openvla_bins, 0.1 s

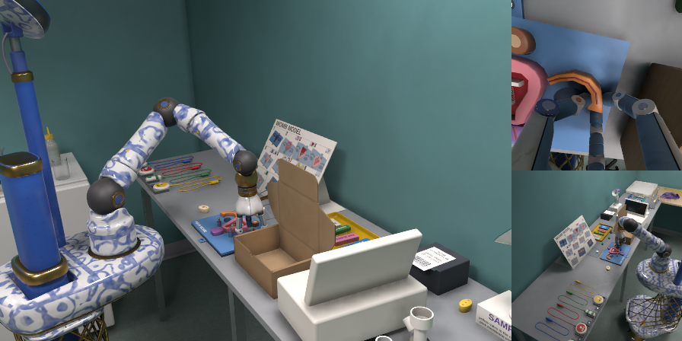R -14 212 1595, 7 94 34, 14 33 -93, 15, tips 0 -16 146, 14 7 146, -13 6 146. Base. Camera 1657, -5 -94 -34

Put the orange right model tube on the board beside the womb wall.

128 128 128 128 128 128 2 128 126 129 132 130 130 125 132 130 128 128 128
